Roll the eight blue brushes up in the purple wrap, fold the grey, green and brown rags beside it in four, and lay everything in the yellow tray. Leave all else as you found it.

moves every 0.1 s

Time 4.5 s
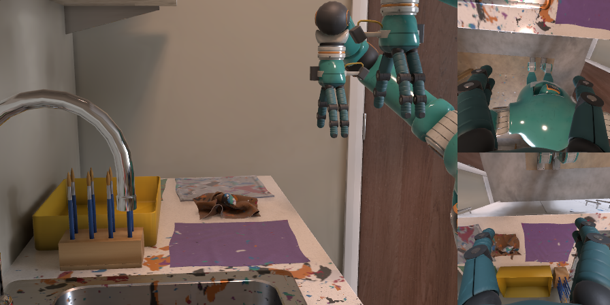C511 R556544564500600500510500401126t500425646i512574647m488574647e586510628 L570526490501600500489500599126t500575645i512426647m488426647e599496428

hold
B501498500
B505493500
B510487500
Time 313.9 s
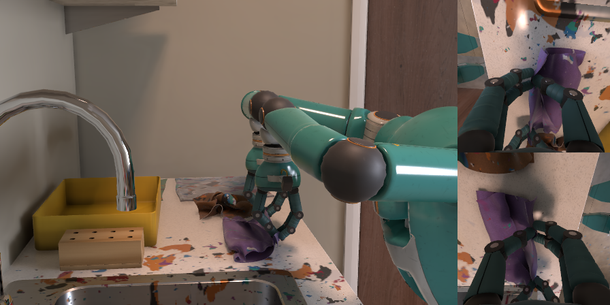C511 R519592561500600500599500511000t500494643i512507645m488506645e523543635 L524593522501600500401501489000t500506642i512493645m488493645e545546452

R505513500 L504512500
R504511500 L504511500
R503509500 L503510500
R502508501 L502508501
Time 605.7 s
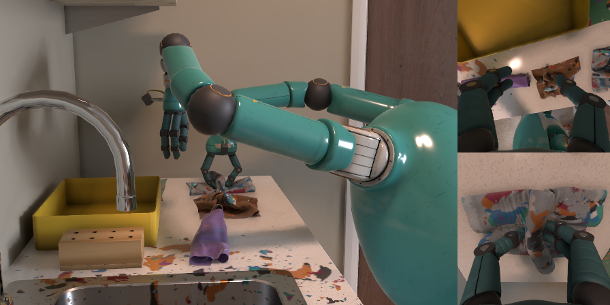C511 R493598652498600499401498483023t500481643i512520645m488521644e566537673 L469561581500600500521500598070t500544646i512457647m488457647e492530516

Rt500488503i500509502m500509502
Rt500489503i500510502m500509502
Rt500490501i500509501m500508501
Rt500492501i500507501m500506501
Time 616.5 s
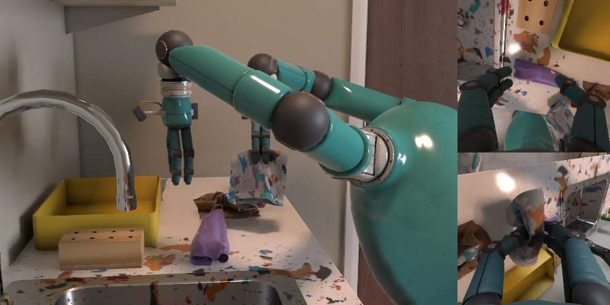C511 R517563562496584446494446416005t500489644i512512646m488511646e560530653 L475561520500600500473500596070t500544646i512457647m488457647e528530476

R504510467497492500500 L500500497500499500500e504496500
R505512467498493500500 L500500497e504496500
R505513469498493501500 L500500498500499500500e504496500
R504512472498493501500 L500500498
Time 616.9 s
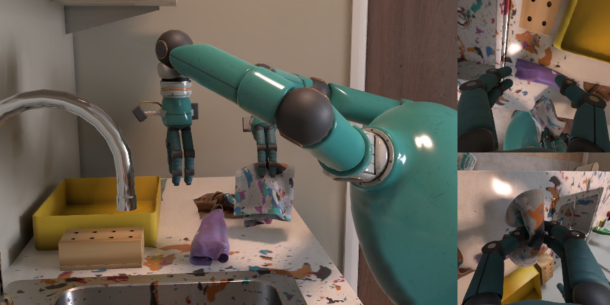C511 R519568547503582443504443418005t500489644i512512646m488511646e557535642 L475561519500600500471500596070t500544646i512457647m488457647e530528476

R503511475498494500500 L500500498500499500500
R503509478498495500500
R502507483 L501500499
R501504491499498501500
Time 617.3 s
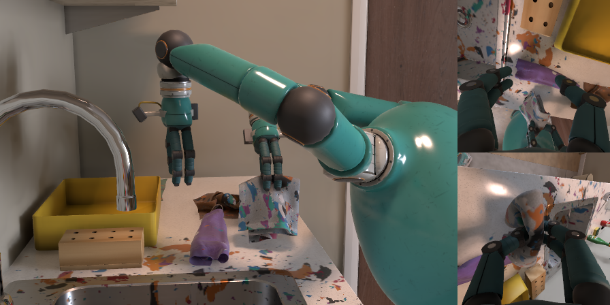C511 R520572538507581442509441420005t500489644i512512646m488511646e556538633 L475561518500600500471500596070t500544646i512457647m488457647e531528476

L500500500
R500500500
R500500500500500500500
hold
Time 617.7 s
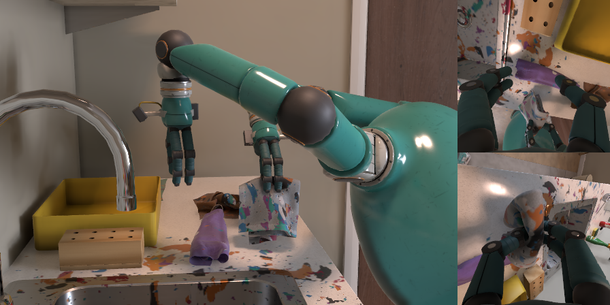C511 R520572537507581441511441420005t500489644i512512646m488511646e556539632 L475561518500600500471500596070t500544646i512457647m488457647e531528476

hold
hold
hold
R500502498t500512495i500489496m500490496
R501505496t500510496i500491497m500492497e500498497
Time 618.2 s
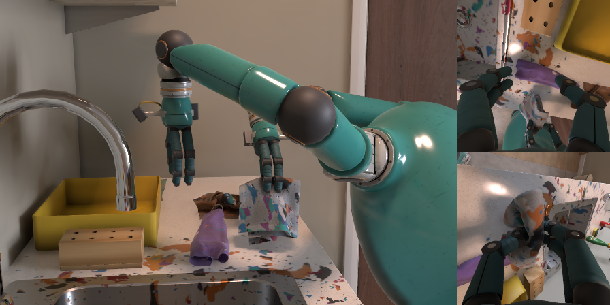C511 R520572537507581441510441420005t500489644i512512646m488511646e556539632 L475561518500600500471500596070t500544646i512457647m488457647e531528476

R501508495t500508497i500492497m500493497
R501509495t500507497
R501510495m500494498
R500510496t500506498i500493498
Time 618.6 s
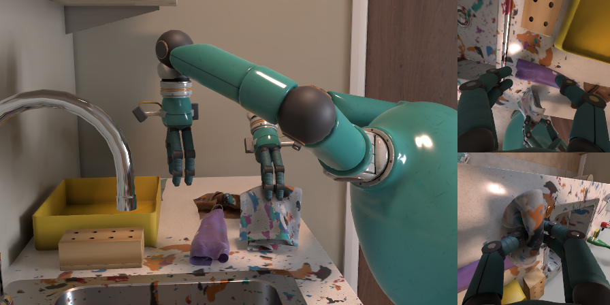C511 R521576534507581441510441420006t500488644i512512646m488511646e556540631 L475561518500600500471500596070t500544646i512457647m488457647e531528476

R500509500m500495498
R500508505t500506498
R499508508499500500500
R499507509
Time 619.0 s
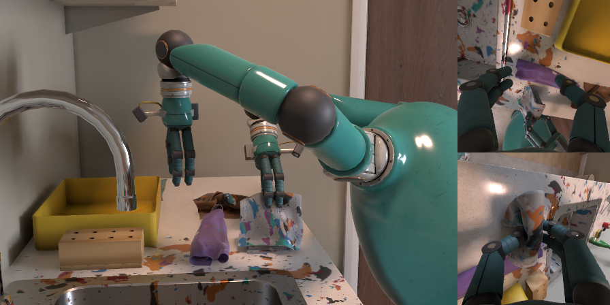C511 R521580536507580441510441420007t500488644i512512647m488512646e556543633 L475561518500600500471500596070t500544646i512457647m488457647e531528476

R499507510499500499500
R498507510t500506498
R498507510499500500500
R499507510i500494498
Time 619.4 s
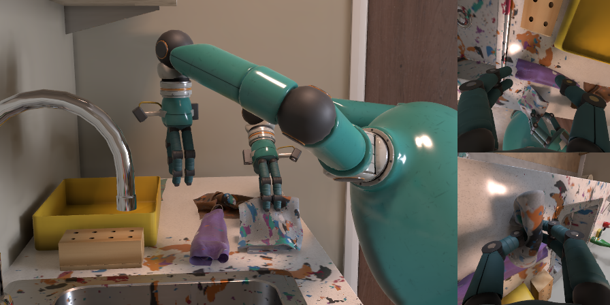C511 R520583540508580440510439421007t500488645i512512647m488512646e555545638 L475561518500600500471500596070t500544646i512457647m488457647e531528476

R499507510499500500500
R499506509
R498506509498500500500
R499506509
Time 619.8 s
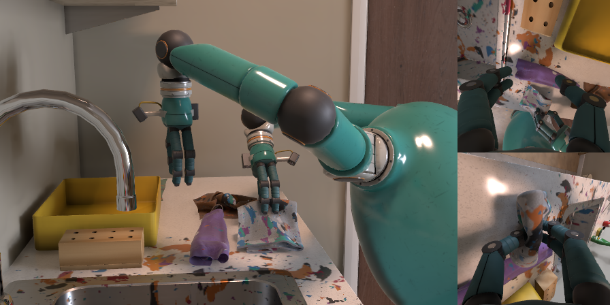C511 R519586544507578438510438422007t500488645i512512647m488512646e555548642 L475561518500600500471500596070t500544646i512457647m488457647e531528476

R499505508
R499503506499500500500
hold
hold
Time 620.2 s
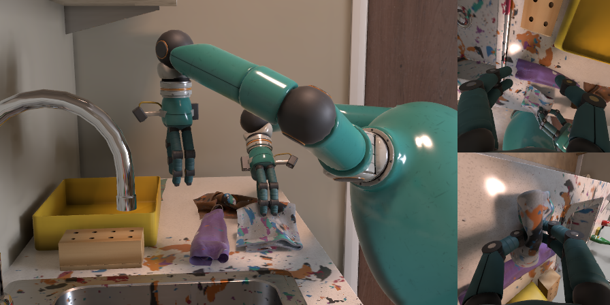C511 R519588547508578437510437423007t500488645i512512647m488512646e555550645 L475561518500600500471500596070t500544646i512457647m488457647e531528476

R500500500
hold
R500499500t500507497i500493497m500493498
R500493498501500500500t500508497i500492497
R500487496502500499500m500493497e500487491
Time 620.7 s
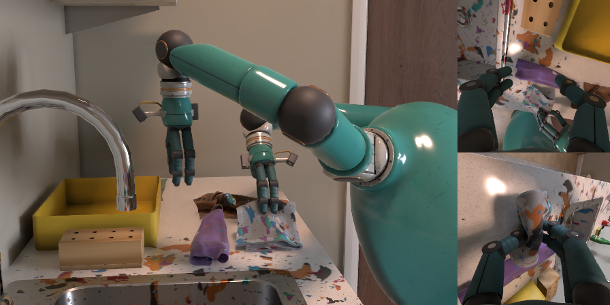C511 R519586546508578438510438422006t500488645i512512647m488511647e555549645 L475561518500600500471500596070t500544646i512457647m488457647e531528476

R501485495502501499500m500493497e501483492
R501485496502502499500e501485493
R500486497503502499500
R500486498503503498500
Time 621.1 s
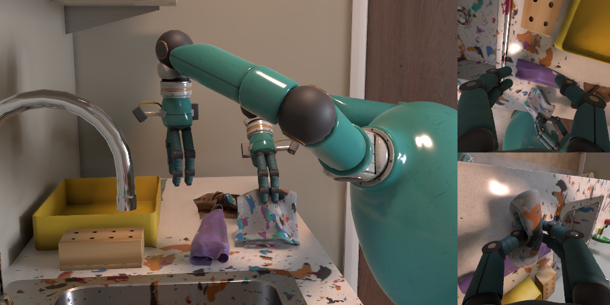C511 R519579545507580441506441420006t500488645i512512647m488511646e556543641 L475561518500600500471500596070t500544646i512457647m488457647e531528476

R500487498503504498500
R500488499503503498500
R500489499503504497500
R500490500504505497500
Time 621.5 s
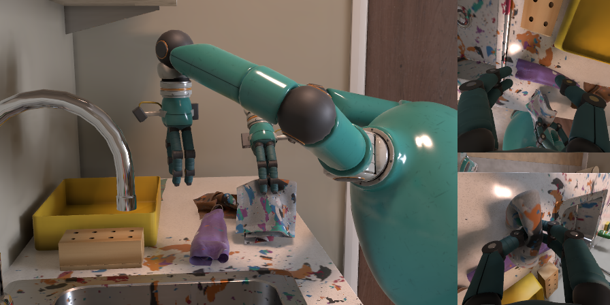C511 R519574544507583445499444417006t500488645i512511647m488511646e556538638 L475561518500600500471500596070t500544646i512457647m488457647e531528476

R500491502504507496500
R499491504505509495500
R499491505505511494500
R500491505505512493500
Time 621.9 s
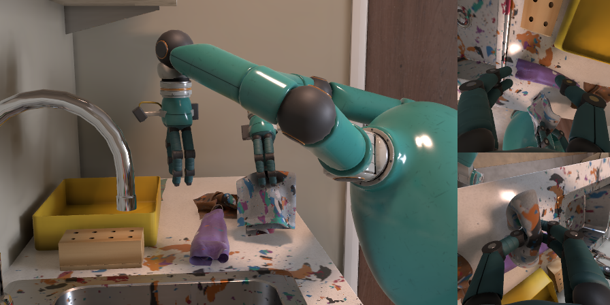C511 R519570546506586450482451414006t500488645i512511647m488511646e558533636 L475561518500600500471500596070t500544646i512457647m488457647e531528476

R499491506506514493500
R499492506506515493500
R499493506505516492500e505485496
R499494507505516492500e504487495
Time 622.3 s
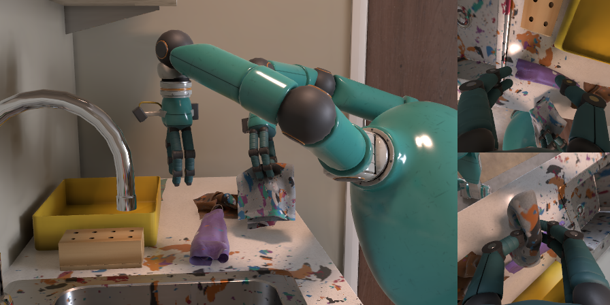C511 R519567549505590456458462418006t500487645i512511647m488511646e559527634 L475561518500600500471500596070t500544646i512457647m488457647e531528476

R499496506505515493500e504490496
R499498504505515493500
R499498503504515494500
R499499502504515494500
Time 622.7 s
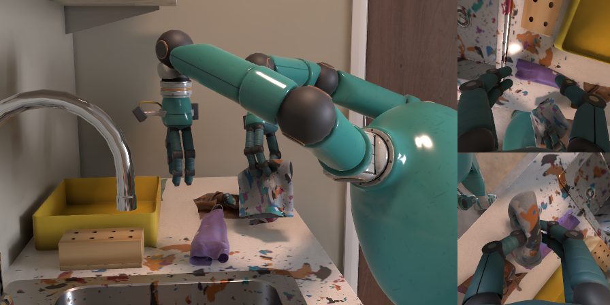C511 R519566551505592461437472428006t500487645i512510646m488511646e561524632 L475561518500600500471500596070t500544646i512457647m488457647e531528476

R499499503504515494500
R500500502504515494500
R500499502504515495500
R500499502503515495500
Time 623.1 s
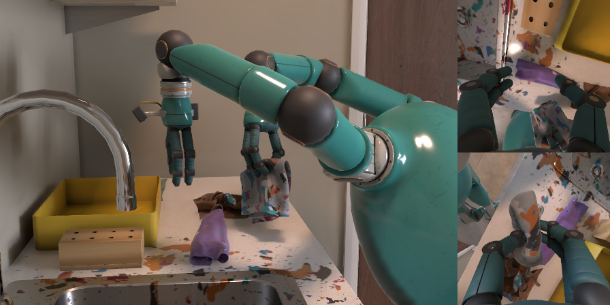C511 R518565552504594465420482443006t500487645i512510646m488511646e562521630 L475561518500600500471500596070t500544646i512457647m488457647e531528476

R500500502503516495500
R500500502503516494500
R500500501503515494500
R499500501503515495500
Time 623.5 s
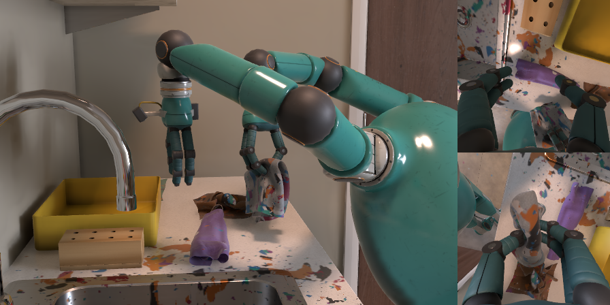C511 R518565553504595468407492463006t500487645i512510646m488511646e563520628 L475561518500600500471500596070t500544646i512457647m488457647e531528476

R500500501502516495500
R500500501502516495500
R500499500502516495500
R500500499501516495500
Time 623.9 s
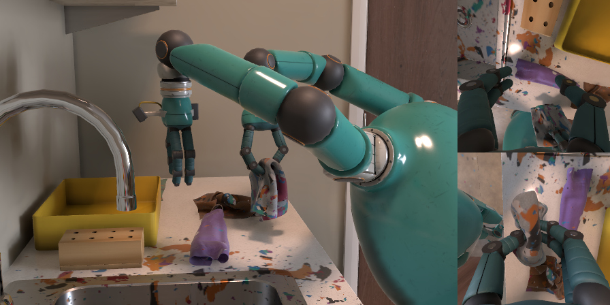C511 R518565553504595470401500487006t500487645i512510646m488511646e564519627 L475561518500600500471500596070t500544646i512457647m488457647e531528476

R500500499500515495500
R500500499499515495500e498503503
R500500498499516495500e496507503
R501501496499516494500
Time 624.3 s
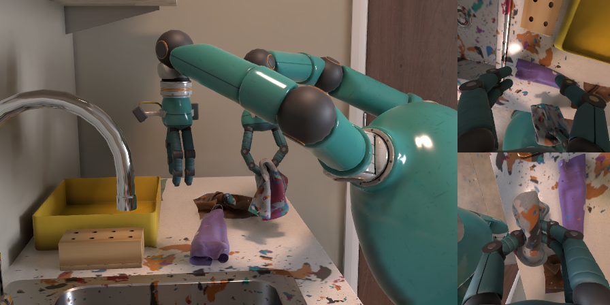C511 R518565552504595468401508510006t500487645i512510646m488511646e563520628 L475561518500600500471500596070t500544646i512457647m488457647e531528476

R501501495498515494500
R501500494498515494500
R501501494498515494500
R501502494497515494500
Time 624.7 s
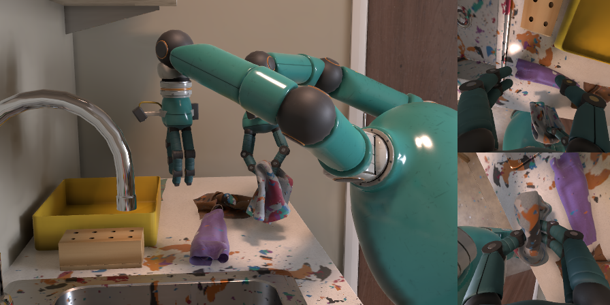C511 R519566549505593464407517532006t500487645i512510646m488511646e563520627 L475561518500600500471500596070t500544646i512457647m488457647e531528476

R501501493497516493500
R501501493497515493500e497506502
R501501493497515493500e496507502
R500501493497515493500
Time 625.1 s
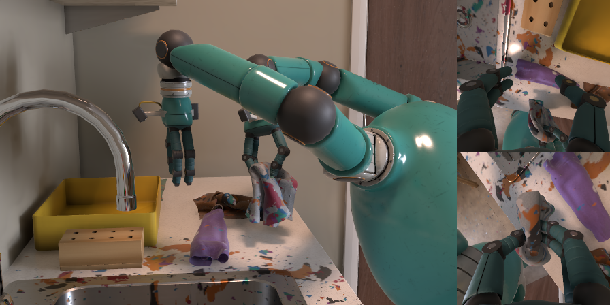C511 R519566546506591458419529551006t500487645i512510646m488511646e562522628 L475561518500600500471500596070t500544646i512457647m488457647e531528476

R500502493497514493500
R501502493497514493500
R501502493497514493500
R501502494498513492500
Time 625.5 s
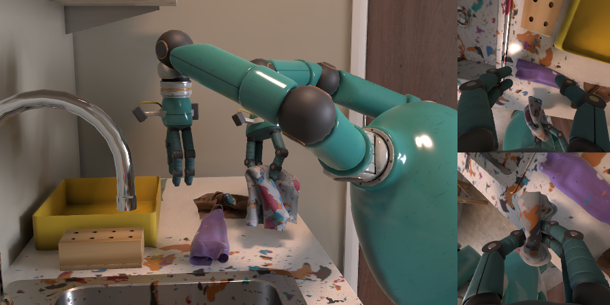C511 R520567543506588453435539565006t500487645i512510646m488511646e561523629 L475561518500600500471500596070t500544646i512457647m488457647e531528476

R501502494498513492500
R501502494498513493500
R501503494498513493500e497507502
R501504494498512492500
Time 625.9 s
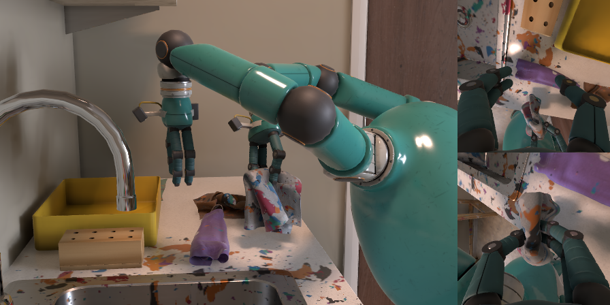C511 R520568540507586449454548575006t500487645i512510646m488511646e561525629 L475561518500600500471500596070t500544646i512457647m488457647e531528476

R501504493497512492500
R501504493497512492500
R501505493498512492500
R501506492498512492500
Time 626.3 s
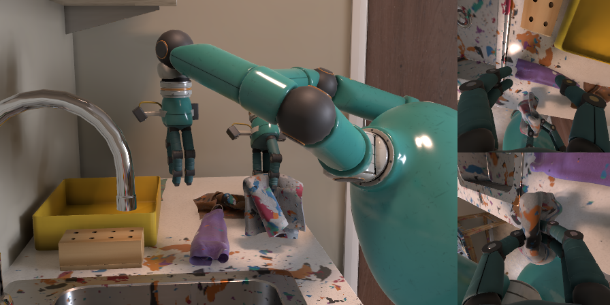C511 R520570537507583445475555580006t500487645i512510646m488511646e560527629 L475561518500600500471500596070t500544646i512457647m488457647e531528476

R501506493498512491500
R501505494498511492500
R500503496498506495500
hold
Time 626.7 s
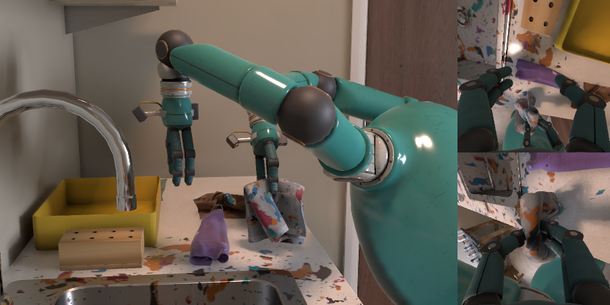C511 R521572534508581442490559580006t500487645i512510646m488511646e559529629 L475561518500600500471500596070t500544646i512457647m488457647e531528476

R500499500500500500500
hold
hold
hold
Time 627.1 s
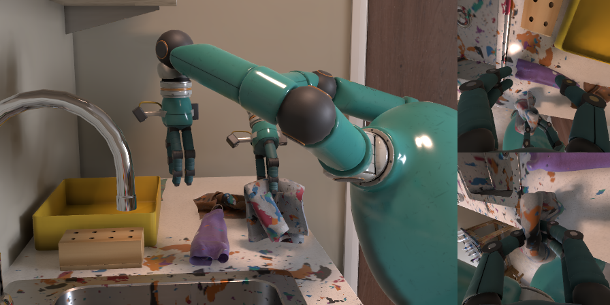C511 R521572534508581442489559580006t500487645i512510646m488511646e559529629 L475561518500600500471500596070t500544646i512457647m488457647e531528476

hold
hold
hold
hold
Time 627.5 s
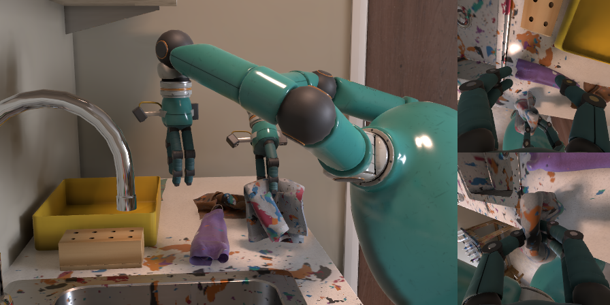C511 R521572534508581442489559580006t500487645i512510646m488511646e559529629 L475561518500600500471500596070t500544646i512457647m488457647e531528476

hold
hold
hold
hold
R500503500
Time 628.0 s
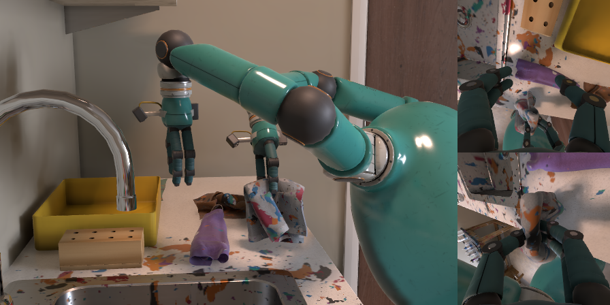C511 R521572534508581442489559580006t500487645i512510646m488511646e559529629 L475561518500600500471500596070t500544646i512457647m488457647e531528476

R500506499
R501508498
R501509497499501500500
R501510497
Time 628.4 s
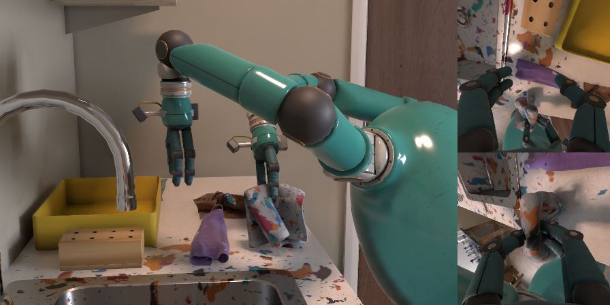C511 R521575534508581441490559580006t500487645i512510646m488511646e559530629 L475561518500600500471500596070t500544646i512457647m488457647e531528476

R500510499499500500500
R499509502
R499509506499500500500e499501507
R499509509
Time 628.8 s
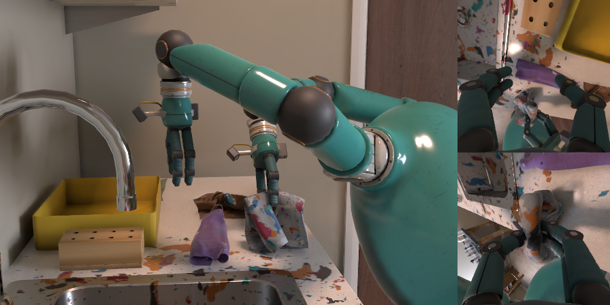C511 R521579534508580440490560579006t500487645i512510646m488511646e558532631 L475561518500600500471500596070t500544646i512457647m488457647e531528476

R499509510499500499500
R499510511499500499500
R499509511
R499508511499500500500
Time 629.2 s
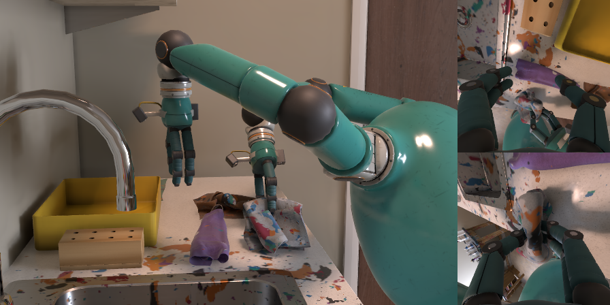C511 R520584539508579439490561579006t500487645i512510646m488511646e557534636 L475561518500600500471500596070t500544646i512457647m488457647e531528476

R499508510
R499508511498500500500t500509496
R498508512
R498508512498500499500
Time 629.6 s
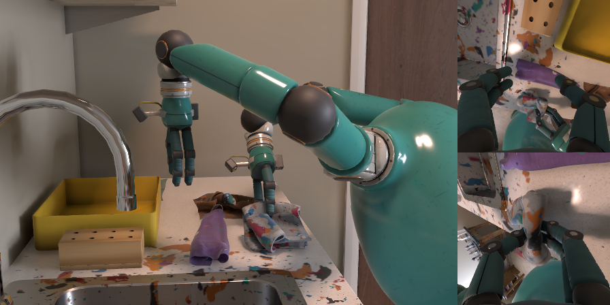C511 R520587544508578438490563577006t500487645i512510646m488511646e557537642 L475561518500600500471500596070t500544646i512457647m488457647e531528476

R498508511
R499508511498500500500
R499507511498500500500
R498507512
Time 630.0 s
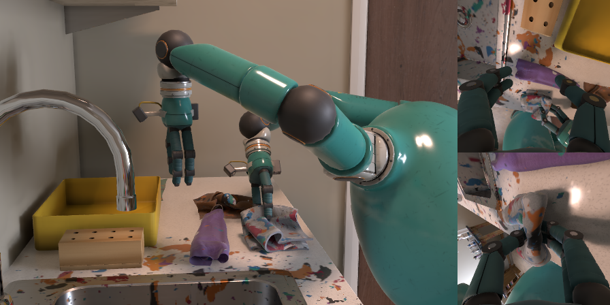C511 R519591549509576435490565575006t500487645i512510646m488511646e557541647 L475561518500600500471500596070t500544646i512457647m488457647e531528476

R499507512499500499500
R499507513498500499500
R498506513498500500500
R498506511498500500500
